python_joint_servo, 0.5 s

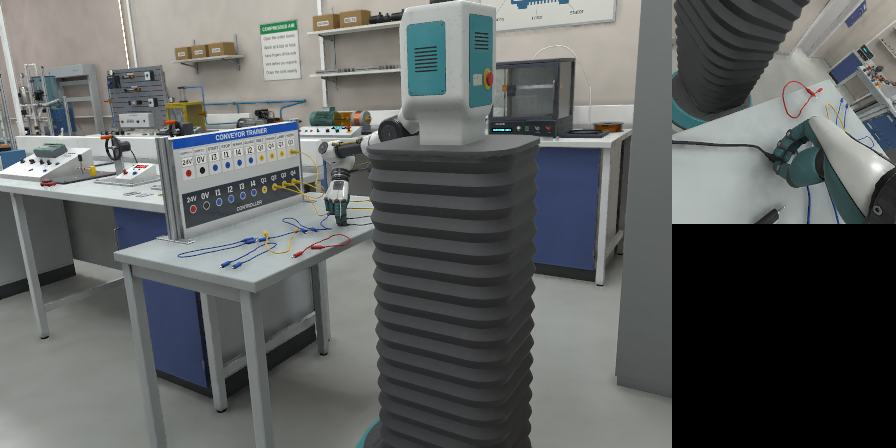R joints 42 10 39 40 -100 -123, 480 -246 798, 3 2 -100, -42 91 0, 4, tips 16 38 124, 25 56 125, 6 56 125, -10 43 56, -22 42 51. Torso joints 432. Base. Camera -586 1253 1256, 57 -78 -25, -82 -58 -6
arm.servo_j([0.732, 0.177, 0.683, 0.692, -1.748, -2.141])
arm.gripper.move(0.004)
arm.move_thumb(0.016, 0.038, 0.124)
arm.move_index(0.025, 0.056, 0.125)
arm.move_middle(0.006, 0.056, 0.125)
arm.move_ring(-0.010, 0.043, 0.056)
arm.move_little(-0.022, 0.042, 0.051)
torso.move(0.432)
base.move(0.000, 0.000, 0.000)

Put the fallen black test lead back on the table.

arm.gripper.move(0.023)
arm.move_thumb(0.016, 0.025, 0.125)
arm.move_index(0.025, 0.069, 0.125)
arm.move_middle(0.007, 0.069, 0.125)
arm.move_ring(-0.010, 0.041, 0.059)
arm.move_little(-0.022, 0.040, 0.054)
